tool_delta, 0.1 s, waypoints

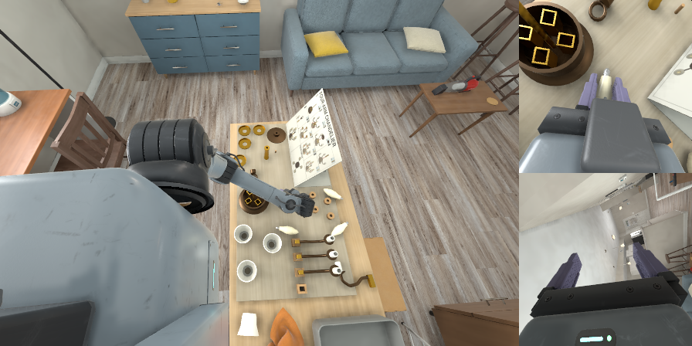R 453 242 -419, 98 -18 3, 16 95 26, 94. L 97 905 334, -39 76 52, 80 0 60, 31. Base. Head 85 63. Camera 1757, 0 89 45, 100 0 0

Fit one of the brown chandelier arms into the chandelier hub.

R500500500 L495500507500500500495 B500500500 E500500
